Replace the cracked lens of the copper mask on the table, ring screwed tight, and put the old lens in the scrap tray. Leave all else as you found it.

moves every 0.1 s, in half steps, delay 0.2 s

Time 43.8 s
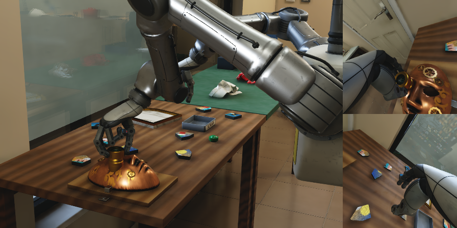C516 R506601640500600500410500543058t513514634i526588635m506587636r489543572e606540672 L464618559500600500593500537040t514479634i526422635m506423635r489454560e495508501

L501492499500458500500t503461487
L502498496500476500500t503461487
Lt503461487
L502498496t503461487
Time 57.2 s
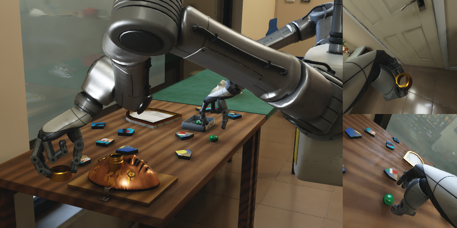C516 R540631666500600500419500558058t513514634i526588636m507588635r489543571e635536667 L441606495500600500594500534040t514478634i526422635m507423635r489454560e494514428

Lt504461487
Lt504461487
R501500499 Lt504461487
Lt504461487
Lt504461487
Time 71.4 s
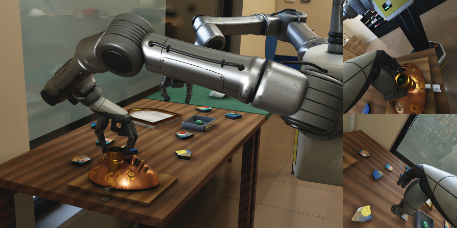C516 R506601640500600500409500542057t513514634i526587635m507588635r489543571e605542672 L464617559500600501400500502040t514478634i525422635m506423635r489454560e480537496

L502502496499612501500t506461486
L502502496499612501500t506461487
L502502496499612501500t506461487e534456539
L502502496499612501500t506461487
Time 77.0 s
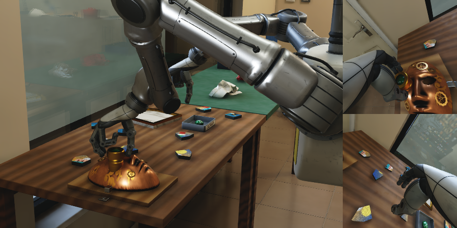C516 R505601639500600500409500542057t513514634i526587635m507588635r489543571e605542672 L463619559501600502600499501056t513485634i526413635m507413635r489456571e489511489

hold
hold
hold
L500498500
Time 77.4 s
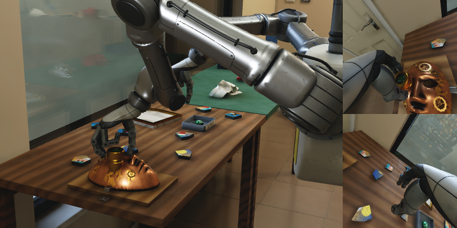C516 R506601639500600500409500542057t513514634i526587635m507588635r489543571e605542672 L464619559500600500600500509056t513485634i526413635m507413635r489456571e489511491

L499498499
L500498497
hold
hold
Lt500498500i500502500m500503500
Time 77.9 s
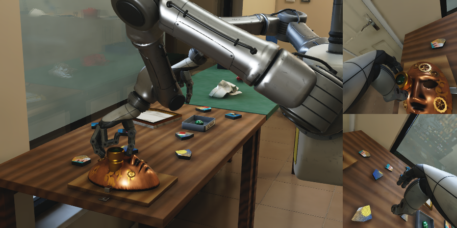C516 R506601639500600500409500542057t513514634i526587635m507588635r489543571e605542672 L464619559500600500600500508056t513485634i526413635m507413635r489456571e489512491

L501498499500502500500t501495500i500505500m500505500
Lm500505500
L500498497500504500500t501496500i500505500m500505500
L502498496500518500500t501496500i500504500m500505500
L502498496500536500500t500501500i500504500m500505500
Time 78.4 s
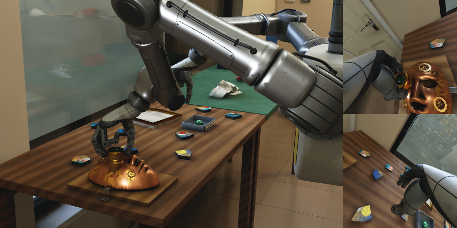C516 R506601639500600500409500542057t513514634i526587635m507588635r489543571e605542672 L464619559500600500600500507047t513481634i526418635m507418635r489456571e489512491

L500500497500566500500t500495499i500502500m500503499
L500500497500594500500t501480496i499509498m500509497r500500498e477518412
L502500496501610499500t503465491i498515497m500515495r500500497e481518405
L502498496501612499500t504462488i498517496m500517494r500500497
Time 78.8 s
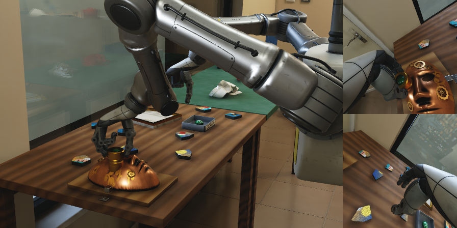C516 R505601639500600500409500542057t513514634i526587635m507588635r489543571e605542672 L463619559500600499596500470044t513481634i526421635m507422635r489456571e486513484

L502498496501612499500t504461487i498519495m499519493r500500497
L500498497501612499500t504462488r500500497
L500498497503612497500t504463487r500499497
L500498497501612499500t503463487r500499497e503498552
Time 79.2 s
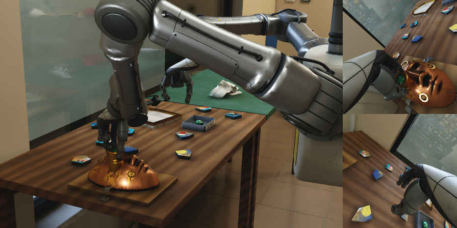C516 R505601639500600500409500542057t513514634i526587635m507588635r489543571e605542672 L464619559500600499542499409040t514478634i526421635m506422635r489456567e484515467

L500498500503612500500t503463487r500499497e488532551
L501498499501612499500t504462487r500499497e474564542
L501498499499610499500t503462487e465592539
L500498497499610499500t503462487r500499498e468606547
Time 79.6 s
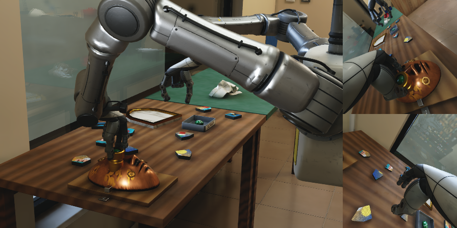C516 R506601639500600500409500542057t513514634i526587635m507588635r489543571e605542672 L464619559499600501460500408040t514479634i526422635m506423635r489455563e484515475

L500498497499610499500t503462487e481598570
L500500497499610499500t503462487
L500500497497612500500t503462487
L500498497499612501500t503463488
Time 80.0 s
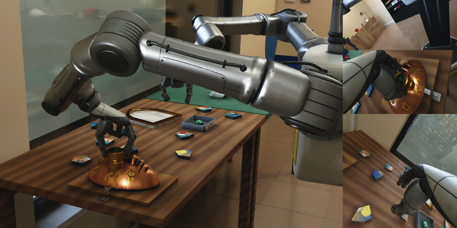C516 R506601639500600500409500542057t513514634i526587635m507588635r489543571e605542672 L464620559500600501406500467040t514478634i526422635m506422635r489454560e478533484

L500498497499610501500t503463488
L500498497499610501500t503463488e538504589
L500498497499610501500t503463487
L500498497499612501500t503463487m501519493
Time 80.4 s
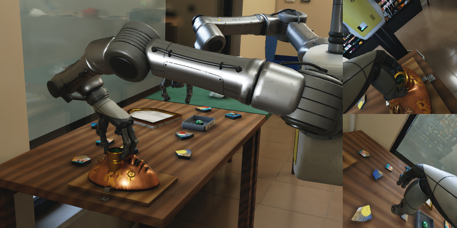C516 R506601639500600500409500542057t513514634i526587635m507588635r489543571e605542672 L464620559500600501412500548040t514478634i526422635m506422635r489454560e482541504

L500498497499612501500t503462487
L500498497499610501500t503462487
L500498497499610501500t503462487e529440513
L500498497499610501500t503462487
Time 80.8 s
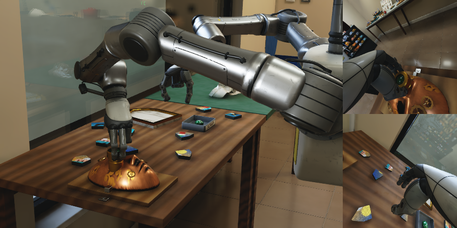C516 R506601639500600500409500542057t513514634i526587635m507588635r489543571e605542672 L464620559501600501477499597040t514478634i526422635m507422635r489454560e489534515

L500498497499610501500t503462487
L500498497500610500500t503462487
L499498496501608501500t503462487
L500498497501610501500t503462487e502452453
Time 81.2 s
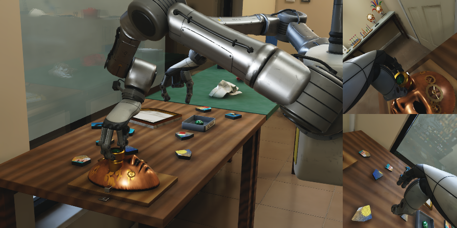C516 R506601639500600500409500542057t513514634i526587635m507588635r489543571e604542672 L464620559500600500557500582040t514478634i526422635m507422635r489454560e494520514

L500498497500610500500t503462487
L500498497500602500500t503462487
L500498497501562501500t503462487
L502498496501520501500t503462487
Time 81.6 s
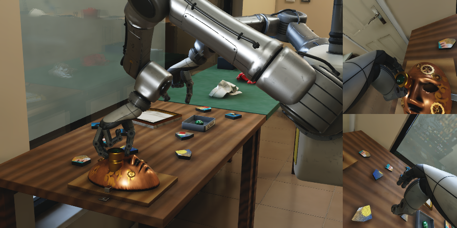C516 R506601639500600500409500542057t513514634i526587635m507588635r489543571e604542672 L464620559500600500599500513040t514478634i526422635m507422635r489454560e495509503

Lt503462487
L501498499500498500500t503462487i497519495
Lt503462487
Lt503462487
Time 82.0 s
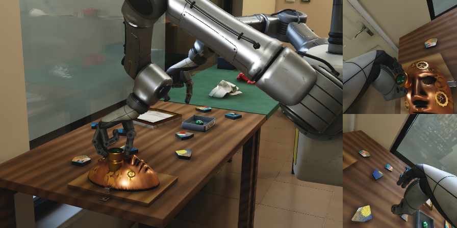C516 R505601640500600500409500542057t513514634i526587635m507588635r489543571e605542672 L464620559500600500600500495040t514478634i527422635m507422635r489454560e493507497

Lt502471492i497514497m499514496
Lt500490498i499505499m500505499
L500498497500498500500t500501500i501500500m501500500
Li501500500m501500500
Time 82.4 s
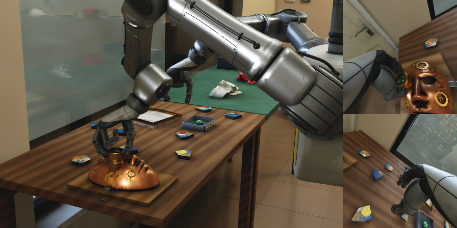C516 R505601639500600500409500542057t513514634i526587635m507588635r489543571e605542672 L464620559500600500600500495041t514478634i526422635m507422635r489454560e493507497

L502498496500494500500i500499500m500499500
L503498497500482500500t500499500e504504518
L501498499500466500500t500502500i499497500m500497500
L500498497500434500500t499506500i499493500m500493500r500501503
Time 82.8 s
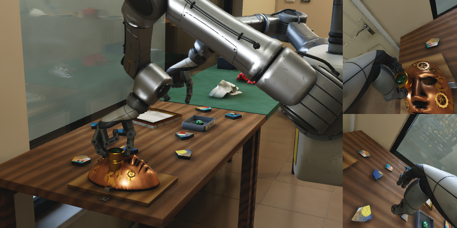C516 R505601639500600500409500542057t513514634i526587635m507588635r489543571e605542672 L464620559500600500600500500045t513481634i527420635m507420636r489454560e494507498

L500500497500404500500t499507500i499492500r500501506
L501500499500390500500t500503500i499496500r500501506e504548562
L501500499500388500500r500501506
L501498499500390500500t500498500i500501500r500501505
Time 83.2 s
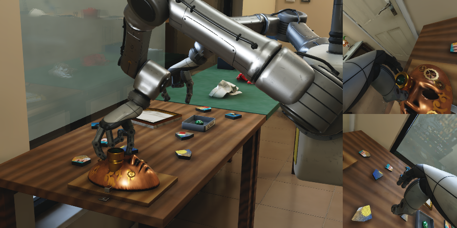C516 R506601639500600500409500542057t513514634i526587635m507588635r489543571e605542672 L463620559500600500585500553058t512487634i526413635m507413636r489455565e495511506

L503498497500390500500r500501504
L502500496500390500500
L500500497500390500500
L500500497500388500500e477572502
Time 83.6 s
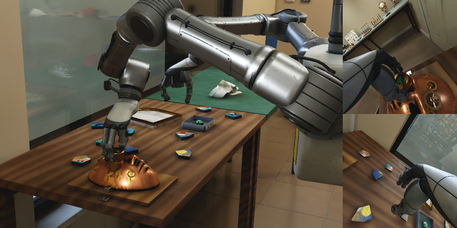C516 R505601639500600500409500542057t513514634i526587635m507588635r489543571e605542672 L464620559500600500518500598057t513485634i526413635m507413636r489456571e493523515

L500500497500388500500
L502500496501390499500
L500500494503390500500
L500498494503388500500
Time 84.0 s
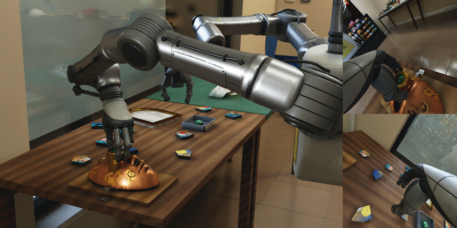C516 R505601639500600500409500542057t513514634i526587635m507588635r489543571e605542672 L464620560500600499440500580056t513485634i526413635m507413636r489456571e488536515

L500498494501388499500
L500498494501388499500
L502498496503388500500
L500496497503388500500
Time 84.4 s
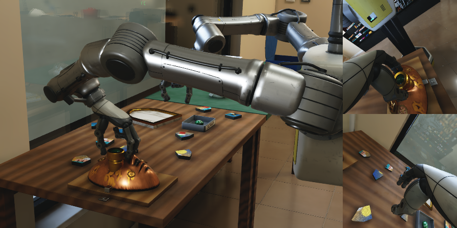C516 R505601639500600500409500542057t513514634i526587635m507588635r489543571e605542672 L464620559500600499400500509056t513485634i526413635m507413636r489456571e481541500

L500496497503388500500
L502498496503388500500
L502496496503388500500
L502496496504388502500
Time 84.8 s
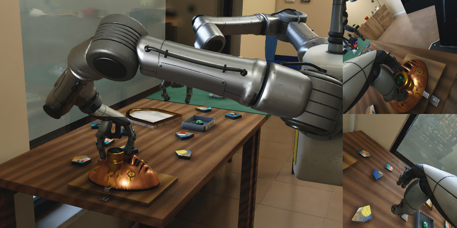C516 R505601639500600500409500542057t513514634i526587635m507588635r489543571e605542672 L464620559500600498426499432056t513485634i526413635m507413636r489456571e477535478

L500496497504388502500
L501496499501388501500
L503496500501388501500
L503496500503390503500e550414585
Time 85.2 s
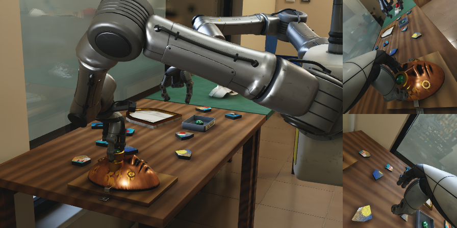C516 R506601639500600500409500542057t513514634i526587635m507588635r489543571e605542672 L464620559501600499501499400056t513485634i526413635m507413636r489456571e480523466

L500496497501388504500e549436592
L497496494498388504500e536466584
L499500490497388503500e518496571
L500500492497388503500e497526558
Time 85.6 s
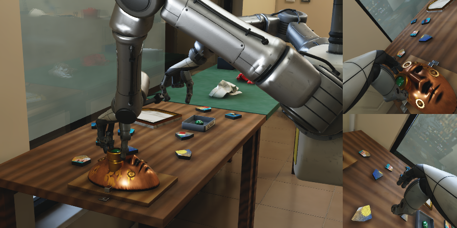C516 R506601640500600500409500542057t513514634i526587635m507588635r489543571e605542672 L464620560501600501575500433056t513485634i526413635m507413636r489456571e490505481

L503500492496396501500e482550545
L506500492496436501500e484542529
L506500494497478503500e493520515
hold
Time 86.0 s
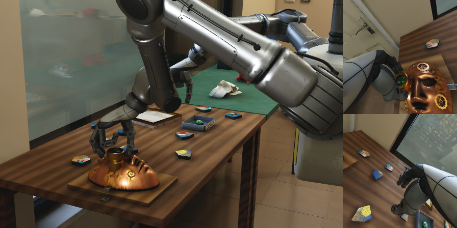C516 R505601639500600500409500542057t513514634i526587635m507588635r489543571e605542672 L463620559501600501600499504056t513485634i526413635m507413636r489456571e490509491

L502498496499500501500
hold
Lt500498500i500502500m500502500
Lt501495500i500505500m500506500
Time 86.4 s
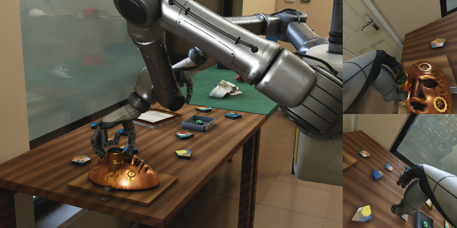C516 R506601639500600500409500542057t513514634i526587635m507588635r489543571e605542672 L464620559500600500600500508056t513485634i526413635m507413636r489456571e490511493

Li500505500
L501498499500502500500t501496500i500505500m500506500
L501498499500506500500t501496500i500505500m500506500
L502498496500518500500t500501500i500505500m500506500
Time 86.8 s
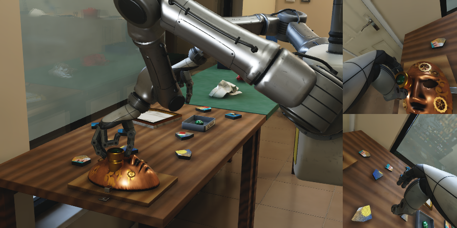C516 R506601639500600500409500542057t513514634i526587635m507588635r489543571e605542672 L464620559500600500600500508047t513481634i526418635m507418636r489456571e490511493

L502498496500534500500t500499500i500501500m500502499
L501500499501566499500t501488498i499505499m499505498r500500499
L503500500501594499500t502476495i499510498m499510496r500500497e464534396
L502498496501608499500t503470492i499513497m500514495
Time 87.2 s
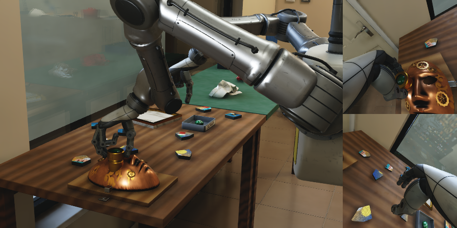C516 R505601639500600500409500542057t513514634i526587635m507588635r489543571e605542672 L463620559500600499599500488045t513481634i526420636m507421636r489456571e488511489

L502498496501610499500t502472493r500500497
L500498497503610500500t502471493i498515497m500515496r500500497
L500498497503608500500t502472493m499516495r500500497
L500498497501608499500t502471493r500499497
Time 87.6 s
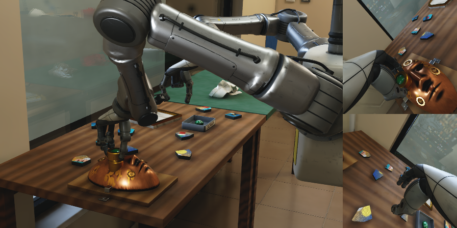C516 R505601639500600500409500542057t513514634i526587635m507588635r489543571e605542672 L464620559500600499561499421041t514479634i526422635m507422635r489456567e483516469

L501498499501610499500t502472492r500499497e508484561
L501496499501610499500t502472492m500515495r500499497e494516561
L500496497500608497500t502470492r500499497e479554548
L500498497499608499500t502470492e468586539
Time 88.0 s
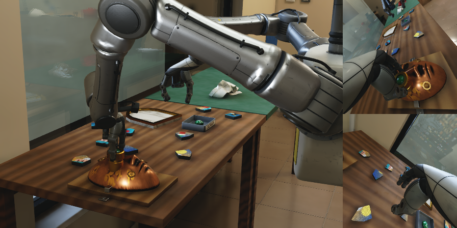C516 R506601639500600500409500542057t513514634i526587635m507588635r489543571e605542672 L464620559499600500484500401041t514479634i526422636m506423635r489455563e485513472

L502498496500610500500t502471492r500499498e468602542
L500498497499608499500t502471492e477604557
L499498496497608500500t502471492
L499498496497608500500t502471492
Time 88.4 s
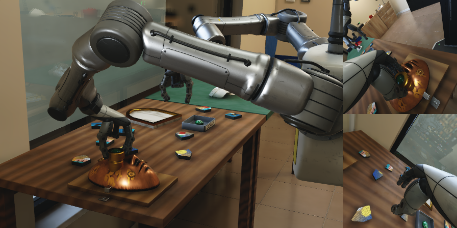C516 R505601639500600500409500542057t513514634i526587635m507588635r489543571e605542672 L464620559500600501417500444041t514479634i526422636m506422635r489454560e479528480

L500498497497608500500t502472493i498515496
L500498497499610501500t501472493
L500498497499608501500t501472493
L500498497499608501500t501472492
